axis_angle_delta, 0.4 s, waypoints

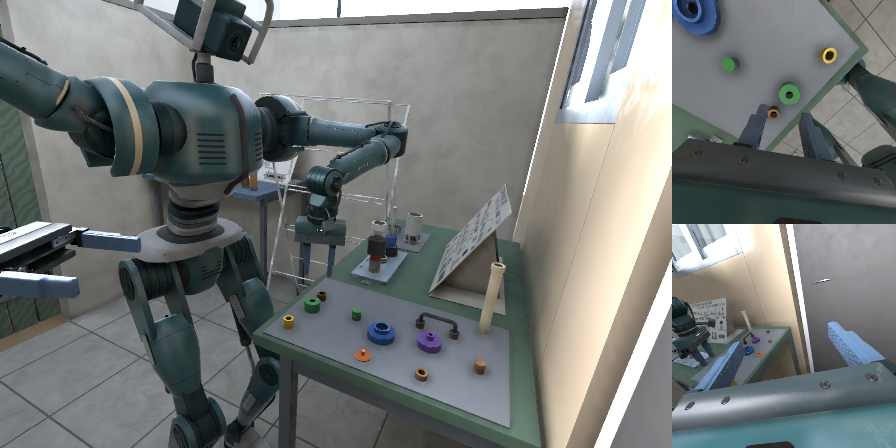R 320 -362 264, 82 57 -4, 57 -82 0, 110. L 329 65 103, -1 -1 -100, -83 -56 1, 42. Base. Camera 759 -516 458, -53 79 -31, 82 57 7

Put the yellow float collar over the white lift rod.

right position: 0.0 0.0 0.0
left position: -0.4 -9.3 -4.2; rotation: -0.04 0.00 -1.00 10.4
base: 0.0 0.0 0.0
